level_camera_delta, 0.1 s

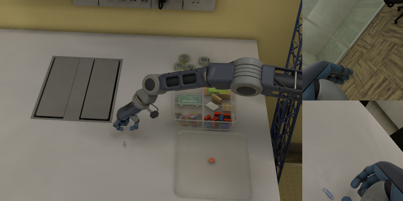R -79 1290 1274, 1 100 -9, -100 0 -7, 11, tips 14 23 90, 14 56 91, 5 37 63, -8 34 55. L 742 1011 724, 0 100 0, 7 0 100, 81, tips 13 10 103, 18 -89 104, 3 -89 105, -11 -90 102. Camera 2103, 0 67 74, 100 -1 0

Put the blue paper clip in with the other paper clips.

R495520496500502501499t500500500i500500500m499500499r500500500 L500500500500500500500
